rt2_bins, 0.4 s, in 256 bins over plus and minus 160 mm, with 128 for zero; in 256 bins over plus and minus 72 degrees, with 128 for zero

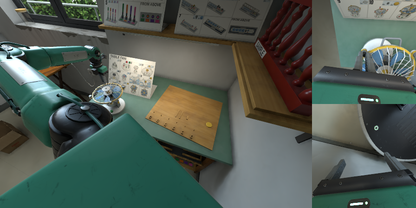R -81 -305 435, 0 1 -100, 64 77 1, 110. L 298 811 965, 0 1 -100, 31 -95 -1, 8. Base. Head 46 49. Camera 104 58 1470, 46 47 -75, 72 -70 0

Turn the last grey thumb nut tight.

0 128 128 128 128 128 128 0 127 128 128 128 129 43 233 128 128 128 128 128
